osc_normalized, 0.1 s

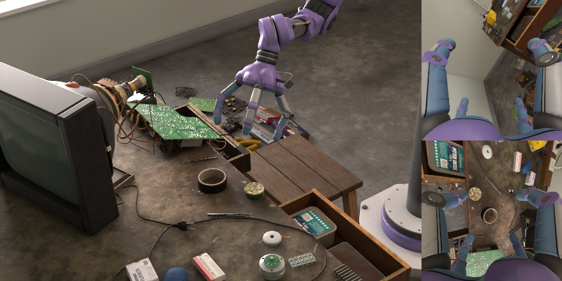R 732 -433 189, 57 -10 -82, 19 -95 25, 146, tips 0 -82 179, 82 0 179, 0 83 179, -82 0 179. L 708 276 182, 80 -51 -32, -59 -77 -26, 195, tips 0 110 179, 110 0 179, 0 -110 179, -110 0 179. Camera 2106 158 1198, -73 -38 -57, -41 91 -8

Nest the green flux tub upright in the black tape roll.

[0.056, 0.023, -0.030, 0.098, -0.069, -0.137, -0.49, 0.000, 0.000, 0.000, 0.000, 0.000, 0.000, 0.000, 0.000, 0.000, 0.000, 0.000, 0.000, 0.000, 0.000, 0.000, 0.000, 0.000, 0.000, -1.00, 0.000, 0.000, 0.000, 0.000, 0.000, 0.000, 0.000, 0.000, 0.000, 0.000, 0.000, 0.000]
